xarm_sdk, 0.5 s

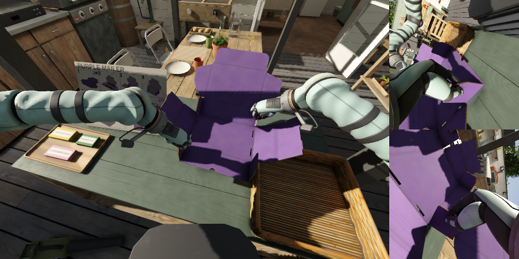R 501 -234 192, 36 -10 -93, 29 96 1, 0, tips 14 34 104, 18 43 104, 4 43 105. L 388 40 177, 23 -7 -97, 28 96 0, 0, tips 13 -32 104, 19 -41 104, 2 -42 105. Base. Head 0 45. Camera 132 -4 578, 63 0 -78, 0 -100 0
right.set_servo_cartesian([501.0, -233.5, 192.4, 179.7, 22.3, 163.1])
right.set_gripper_position(0)
right.move_thumb(14.0, 33.6, 103.5)
right.move_index(18.1, 43.3, 104.4)
right.move_middle(3.6, 42.7, 104.9)
left.set_servo_cartesian([388.1, 40.4, 176.8, -179.8, 14.2, 163.6])
left.set_gripper_position(0)
left.move_thumb(13.3, -32.1, 103.7)
left.move_index(18.6, -41.5, 104.4)
left.move_middle(2.2, -42.2, 105.2)
base.move(0.0, 0.0, 0.0)
head.move(-0.1, 44.7)

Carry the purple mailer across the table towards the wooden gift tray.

right.set_servo_cartesian([501.5, -233.7, 192.2, 179.7, 22.4, 163.0])
right.move_thumb(13.0, 58.6, 90.5)
right.move_index(16.2, 29.0, 97.2)
right.move_middle(4.6, 28.7, 95.9)
left.set_servo_cartesian([388.4, 40.3, 176.7, -179.9, 14.1, 163.7])
left.move_thumb(18.0, -59.3, 89.6)
left.move_index(15.6, -26.6, 96.3)
left.move_middle(4.5, -31.2, 99.1)
base.move(-60.1, 123.6, -5.4)
head.move(0.1, 44.6)
